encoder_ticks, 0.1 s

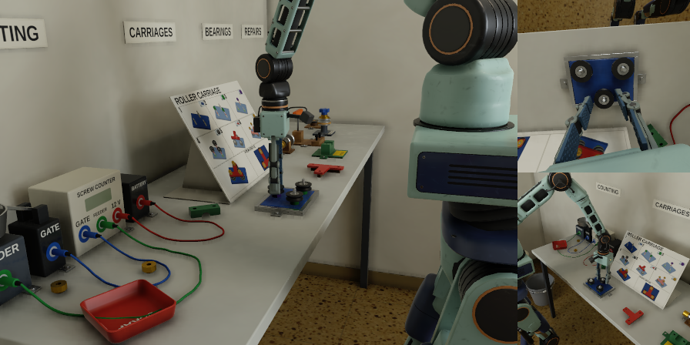R joints 35 47 3 106 -6 27 -39, 433 -255 852, 0 0 -100, -20 98 0, 52. Torso joints 431. Base. Camera 68 826 1206, 34 -90 -28, -94 -35 -3
2444,2582,2085,3252,1985,2360,1603,52,431,0,0,2048

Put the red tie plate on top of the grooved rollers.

2444,2581,2085,3253,1985,2360,1602,56,431,0,0,2048
